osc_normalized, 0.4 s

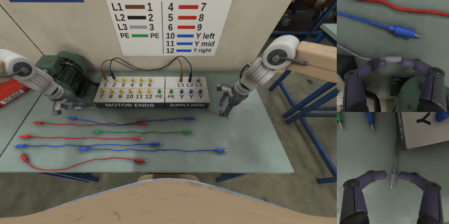R 438 -239 47, 5 20 -98, 97 -25 0, 23, tips 0 -20 130, 0 19 131. L 470 446 14, 20 3 -98, -15 99 0, 27, tips 0 23 129, 0 -20 130. Base. Head 0 57. Camera 92 1 566, 54 0 -84, 0 -100 0

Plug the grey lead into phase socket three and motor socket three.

[0.000, 0.000, 0.000, 0.000, 0.000, 0.000, 0.64, 0.000, 0.000, 0.000, 0.000, 0.000, 0.000, -0.038, -0.015, -0.055, 0.000, 0.000, 0.000, 0.58, 0.000, 0.023, 0.008, 0.000, -0.033, 0.010, 0.000, 0.000, 0.000, 0.000, 0.000]
